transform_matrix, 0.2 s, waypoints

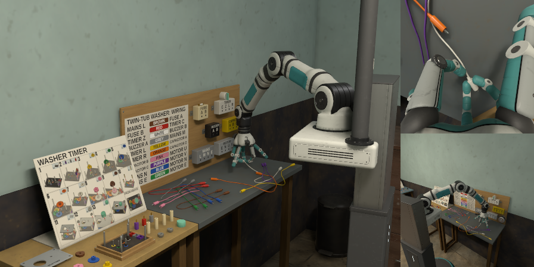R 551 -410 35, -6 3 -100, 91 -41 -7, 19, tips 0 -17 133, 112 -36 130, 11 14 133, -11 14 133, -112 -37 129. Base. Camera -268 1811 721, 42 -88 -22, -90 -43 0
matrix: 0.411 0.909 -0.062 0.551 0.911 -0.410 0.029 -0.410 0.001 -0.069 -0.998 0.035; gripper: 0.019; thumb: 0.000 -0.017 0.133; index: 0.112 -0.036 0.130; middle: 0.011 0.014 0.133; ring: -0.011 0.014 0.133; little: -0.112 -0.037 0.129
base: 0.000 0.000 0.000

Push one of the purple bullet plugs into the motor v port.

matrix: 0.370 0.927 -0.063 0.554 0.929 -0.369 0.027 -0.403 0.002 -0.068 -0.998 0.007; gripper: 0.005; thumb: 0.000 -0.018 0.133; index: 0.113 -0.037 0.129; middle: 0.001 0.013 0.129; ring: 0.000 0.011 0.128
base: 0.000 0.001 0.000
